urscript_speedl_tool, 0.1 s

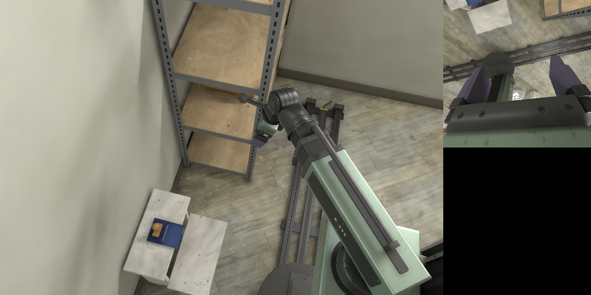R 130 954 592, -22 97 11, 32 -4 95, 94. Base. Camera 2129, 0 88 48, 100 0 0

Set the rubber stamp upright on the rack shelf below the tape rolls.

speedl(in_tool([0.155, -0.167, 0.029, -0.03, 0.36, 0.08]), a=5)
rq_move(0)
set_base([0.000, 0.000, 0.00])
